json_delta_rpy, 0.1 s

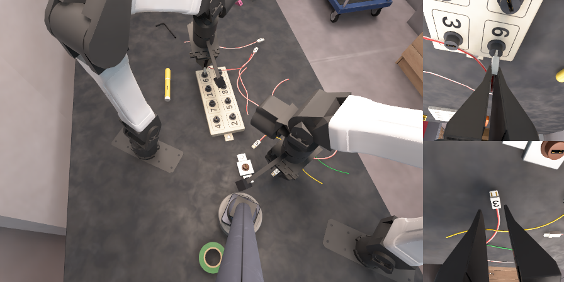R 136 -42 43, 24 -11 -96, 41 91 0, 24. L 354 266 56, 33 25 -91, -60 80 0, 6. Camera -105 25 593, 40 19 -90, 43 -90 0

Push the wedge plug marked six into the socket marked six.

{"left": {"position": {"x": 1.1, "y": 0.9, "z": -0.3}, "rotation": {"roll": 0.3, "pitch": -0.2, "yaw": 0.1}, "grip": 0.00}}
